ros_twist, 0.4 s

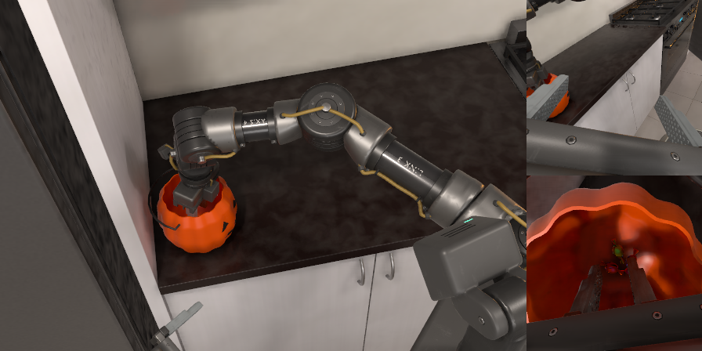R 688 -167 81, 14 2 -99, 15 -99 0, 32. L 391 106 271, -4 -96 -29, -89 16 -42, 110. Camera 52 378 1160, 40 -50 -77, -82 -57 -7

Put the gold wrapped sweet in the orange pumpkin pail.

right_twist: {linear: {x: -0.006, y: -0.002, z: 0.105}, angular: {x: 0.02, y: -0.06, z: -0.01}}
right_gripper: {position: 0.032}
left_twist: {linear: {x: 0.000, y: 0.000, z: 0.000}, angular: {x: 0.00, y: 0.00, z: 0.00}}
left_gripper: {position: 0.110}
